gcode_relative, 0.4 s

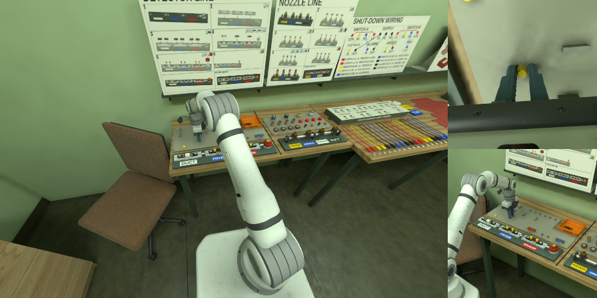R 708 186 6, 1 0 -100, 100 5 1, 16. Camera 3 138 627, 69 -11 -72, -15 -99 0

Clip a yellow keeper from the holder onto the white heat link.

G91 G1 X-0.2 Y-0.1 Z2.1 A0.0 B0.2 C0.0 S0.0
